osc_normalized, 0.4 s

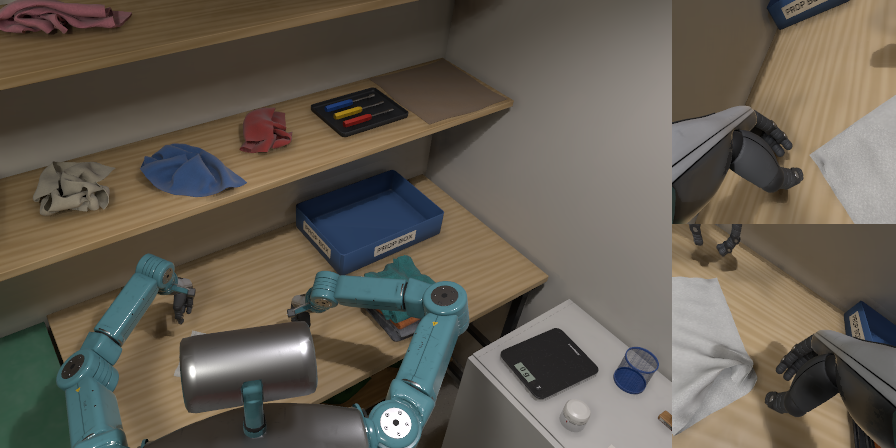R 533 -153 84, -20 10 -97, 97 16 -19, 29, tips 15 25 124, 21 69 125, 4 69 125. L 645 139 81, -23 4 -97, -92 33 23, 30, tips 16 -24 124, 21 -69 125, 4 -69 125. Base. Camera -462 19 1311, 74 -19 -65, -21 -98 4

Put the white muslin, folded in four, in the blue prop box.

[-0.013, 0.068, 0.175, -0.001, -0.150, 0.064, 0.40, 0.000, 0.000, 0.000, 0.000, 0.000, 0.000, 0.000, 0.000, 0.000, -0.125, -0.026, 0.145, -0.043, -0.134, 0.072, 0.39, 0.000, 0.000, 0.000, 0.000, 0.000, 0.000, 0.000, 0.000, 0.000, 0.000, 0.000, 0.000]
